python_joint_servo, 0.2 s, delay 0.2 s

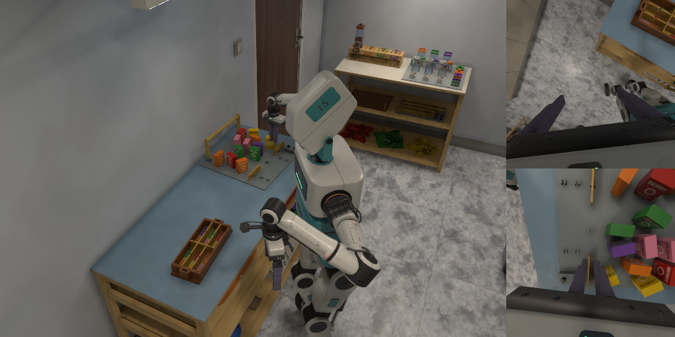R joints 76 122 -94 84 -80 76 -84, 117 -712 120, 0 1 -100, 69 -72 -1, 18. L joints 156 75 -123 108 -64 115 -146, 330 400 376, 0 0 -100, 0 -100 0, 128. Torso joints 391. Base. Camera 498 1281 1481, -10 -79 -61, -99 15 -2
right.servo_j([1.321, 2.135, -1.634, 1.468, -1.394, 1.318, -1.458])
right.gripper.move(0.018)
left.servo_j([2.728, 1.310, -2.142, 1.892, -1.124, 2.009, -2.540])
left.gripper.move(0.128)
torso.move(0.391)
base.move(0.000, 0.000, 0.000)

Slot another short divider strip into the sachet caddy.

right.servo_j([1.367, 2.105, -1.773, 1.264, -1.348, 1.248, -1.745])
left.servo_j([2.728, 1.311, -2.142, 1.891, -1.124, 2.010, -2.542])
